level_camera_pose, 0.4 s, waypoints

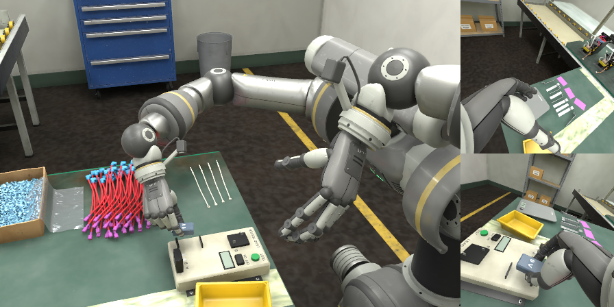R -107 617 727, 38 93 3, 8 0 -100, 12, tips 13 22 104, 13 56 105, 5 38 53, -9 34 48, -18 34 44. L 69 343 463, -73 63 27, -2 -42 91, 81, tips 13 10 103, 18 -89 104, 3 -89 105, -11 -90 102, -24 -88 86. Camera 706, 0 51 86, 100 0 0
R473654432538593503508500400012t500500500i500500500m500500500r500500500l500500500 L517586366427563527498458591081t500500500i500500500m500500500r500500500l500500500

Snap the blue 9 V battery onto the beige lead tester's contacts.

R477658432537593509524500403000t502515496i502486496
